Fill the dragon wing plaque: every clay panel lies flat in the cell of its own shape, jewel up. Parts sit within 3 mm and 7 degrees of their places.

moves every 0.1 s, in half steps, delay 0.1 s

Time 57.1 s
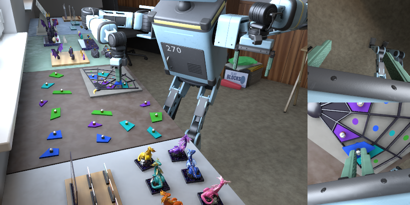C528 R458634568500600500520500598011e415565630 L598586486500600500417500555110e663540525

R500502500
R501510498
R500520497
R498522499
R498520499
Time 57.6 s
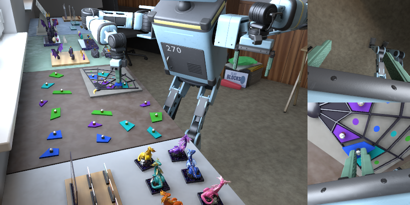C528 R458637568500600500520500598011e414567629 L598586486500600500417500555110e663540525

R500516500
R500510500
R500504500
hold
hold
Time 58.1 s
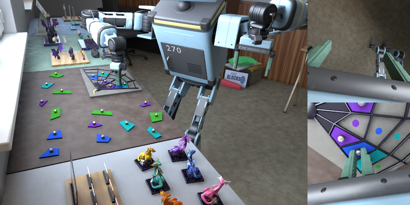C528 R458639568500600500520500598011e414568629 L598586486500600500417500555110e663540525

R500502500500500500511
hold
hold
hold
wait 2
R500476500
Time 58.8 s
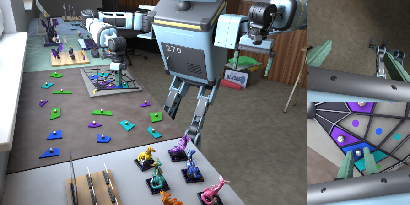C528 R458640568500600500520500598022e414568629 L598586486500600500417500555110e663540525

R502454497
R509454489500504500500
R520464477500508500518
R537480455500516500500e515482438
R554494436500522500500e525484408
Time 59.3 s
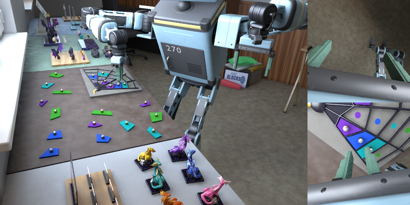C528 R463630562500600500526500597040e416563622 L598586486500600500417500555110e663540525

R571500413502528501500 Le500500500
R584500400500534500500
R590500392498536499500
R588508398500536500500
R578508408499530502500
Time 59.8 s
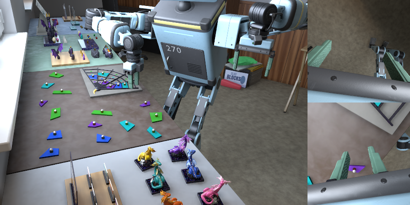C528 R485630536500600501554500584040e432562589 L598586486501600500417500555110e663539525

R564512426497524500500
R543512447498518499500
R524512468498512499500
R510508487
hold
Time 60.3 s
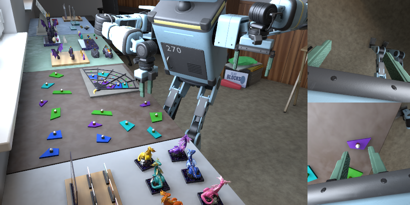C528 R496633523500600500566500575040e443565578 L598586486500600500417500555110e663540525

R498500499
hold
R498504499
R498520499
R498536499
R500540500
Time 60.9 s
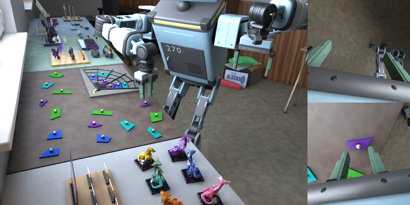C528 R496637523500600500566500575040e444568577 L598586486500600500417500555110e663540525

R500534500
R500522500
R500512500
hold
hold
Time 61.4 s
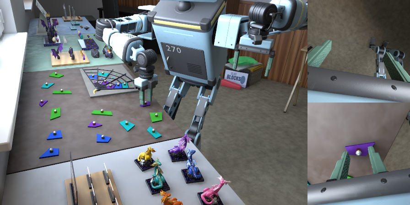C528 R496642523500600500566500575040e444571577 L598586486500600500417500555110e663540525

R500500500500500500468
hold
hold
hold
hold
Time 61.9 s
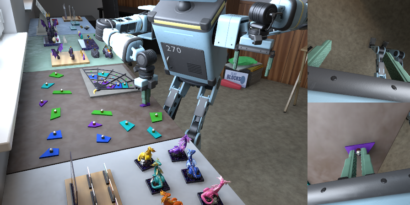C528 R496642523500600500566500575011e444571577 L598586486500600500417500555110e663540525

hold
R500500500500500500496
R500500500500500500504
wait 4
R500478500
R499454502
R490444507500496500500
R479452517500490500500
R460468532502480501500e465472536
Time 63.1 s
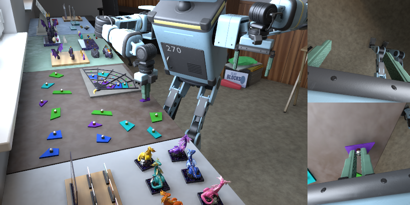C528 R494633524500600499564500576011e441565580 L598586486500600500417500555110e663540525

R441484551503470500500
R423494564501462498500
R410500578500456500500
R405500581500454500500
R402500581501454498500e443500607
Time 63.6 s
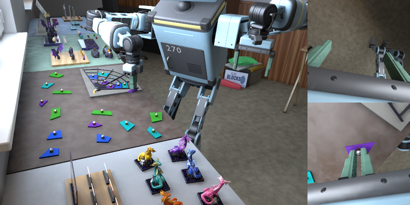C528 R478630538500600499540501592011e428563596 L598586486500600500417500555110e664540525

R404500580502452501500e452500612
R405500581502452501500e461504616
R404498580500452500500e472502619
R405504581500452500500
R405502578500452500500
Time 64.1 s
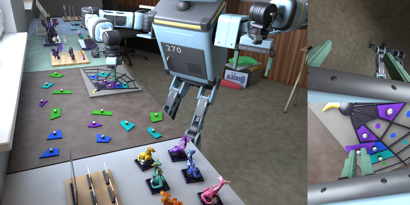C528 R448630563500600500491501600011e414565635 L598586486500600500417500555110e664540525

R406502577500454500500
R419506566500460500500
R433508555502466501500
R454510538502476501500
R473510522500486500500
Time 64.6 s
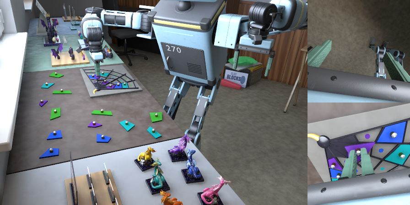C528 R426631582500600500455500589011e415569658 L598586486500600500417500555110e664539525

R487512510
R496510502499498502500
hold
R501502498
hold
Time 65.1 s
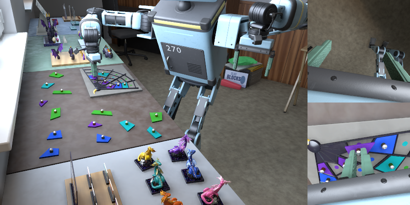C528 R423634583500600500451500587011e415569660 L598586486500600500417500555110e663539525

R500500500
R500502500
R499510502
R498520503
R499522502e499498494
R500520500
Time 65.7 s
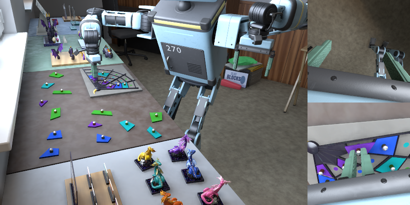C528 R423637584500600500451500587011e415570659 L598586486500600500417500555110e663539525

R500514500
R500512500
hold
hold
R500502500501500498511
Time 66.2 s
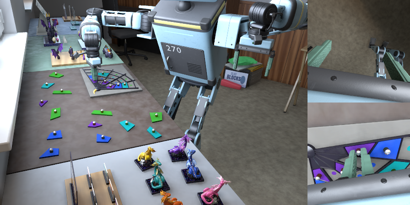C528 R423639584500600500451500587011e415570659 L598586486500600500417500555110e663539525

hold
hold
hold
hold
hold
R500476500
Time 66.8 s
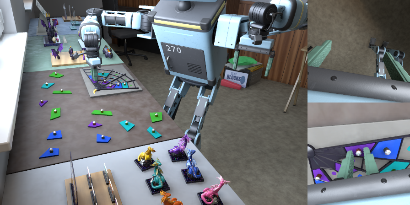C528 R423640584500600500451500587022e415570659 L598586486500600500417500555110e664539525

R497454500
R490452497499508502500
R476464495500520500518
R450480490502536501500
R428494482502554501500
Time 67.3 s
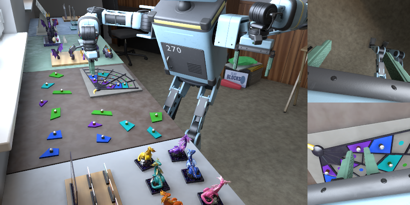C528 R417630583500600500465500594037e415568659 L598586486500600500417500555110e664539525

R406502478500572500500
R390502476500584500500e494494465
R384500474502588501500e494490452
R379500473500592503500e494494442
R384502474500590503500e496502436
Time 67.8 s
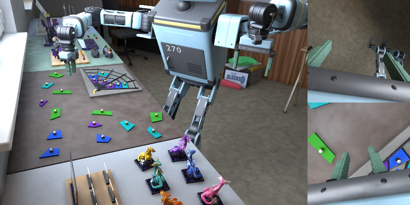C528 R388630576501600501542499591040e414567648 L598586486500600500417500555110e663539525

R388502475500586503500e499500426
R401504477499576502500
R413508482498564503500
R437512487500546503500
R462512491500528503500
